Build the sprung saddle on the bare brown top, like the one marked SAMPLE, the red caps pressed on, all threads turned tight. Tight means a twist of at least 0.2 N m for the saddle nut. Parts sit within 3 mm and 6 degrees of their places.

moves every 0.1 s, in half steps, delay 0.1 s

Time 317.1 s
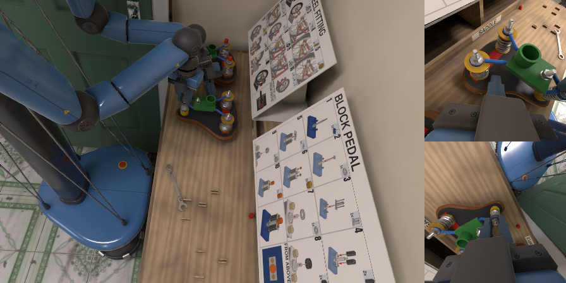C559 R500688401500600500401500516018e439643351 L526702411535568435412501453000e427647441

R502500500500382500500
R502500500500382500500
R500500500500382500500
R500500500500382500500
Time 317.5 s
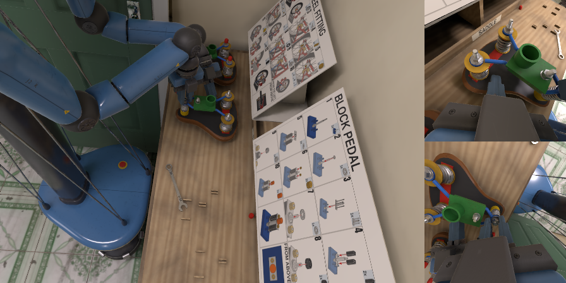C559 R500688401500600500425500434018e439643351 L526702411535568435412501453000e427647441

R500500500500382500500
R500502500500382500500
R502502500500382500500
R502500500500382500500
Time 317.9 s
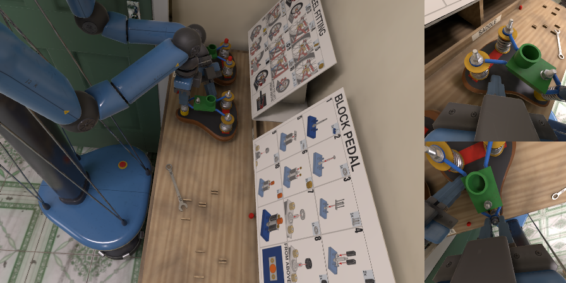C559 R500688401500600500505500400018e439643351 L526702411535568435412501453000e427647441

R502498500500382500500
R500500500500382500500
R500500500500382500500
R500500500500382500500
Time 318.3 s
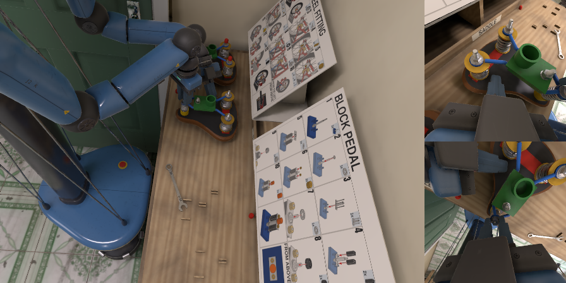C559 R500688401500600500581500441018e439643351 L526702411535568435412501453000e427647441

R502500500500382500500
R502500500500382500500
R502500500500382500500
R500500502500382498500
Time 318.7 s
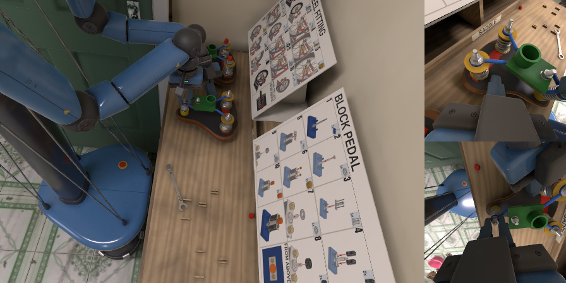C559 R500688401500600500597500526018e439643351 L526702411535568435412501453000e427647441

R500500500500382498500
R500502500500382500500
R502500500500382500500
R502500500500382500500
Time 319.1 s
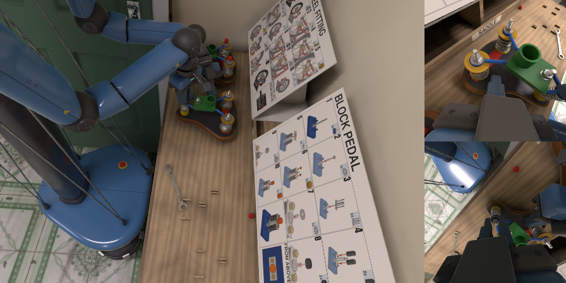C559 R500688401500600500541500591018e439643351 L526702411535568435412501453000e427647441

R502500500500382500500
R502500500500390500489
R500500500500430500500
hold
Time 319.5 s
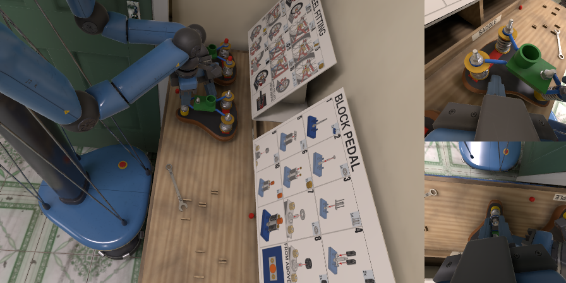C559 R500688401500600500461500592018e439643351 L526702411535568435412501453000e427647441

R500500500500496500500
hold
hold
R500500500500550500500
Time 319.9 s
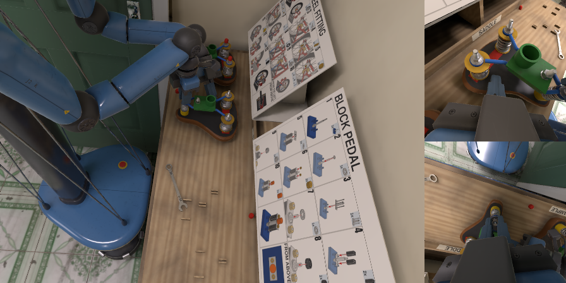C559 R500688401500600500456500590013e439643351 L526702411535568435412501453000e427647441

R500500500500600500500
R500500500500616500500
R500500500500618500500
R500500500500618500500
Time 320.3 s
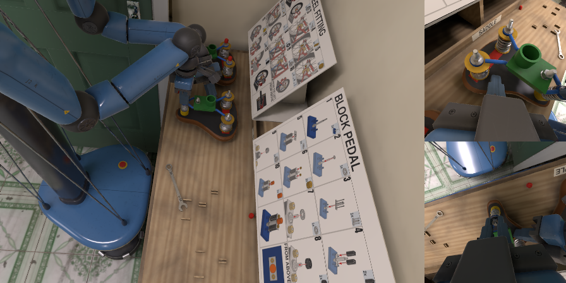C559 R500688401500600500535500594013e439643351 L526702411535568435412501453000e427647441

R500500500500618500500
R500500500500618500500
R500500500500618502500
R500500500500618502500
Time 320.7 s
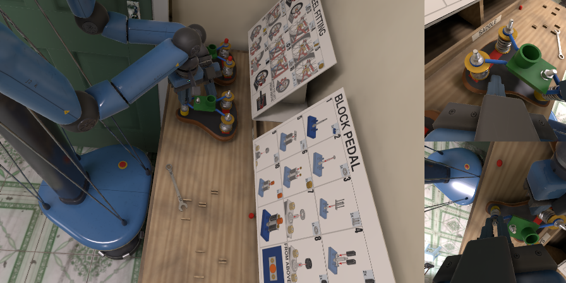C559 R500688401500600500595500531013e439643351 L526702411535568435412501453000e427647441

R500500500500618500500
R500500500500618500500
R500500500500618500500
R500500500500618500500
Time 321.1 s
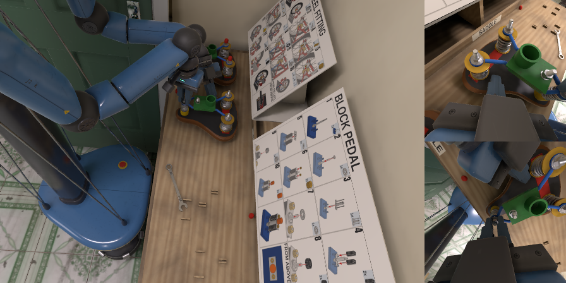C559 R500688401500600500584500446013e439643351 L526702411535568435412501453000e427647441

R500500500500618500500
R500500500500618500500
R500500500500618500500
R500502500500618500500
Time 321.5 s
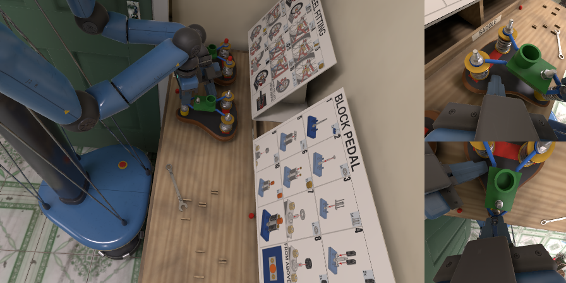C559 R500688401500600500511500401013e439643351 L526702411535568435412501453000e427647441

R500502500500618500500
R500502500500618500500
R500502500500618500500
R500502500500618500500
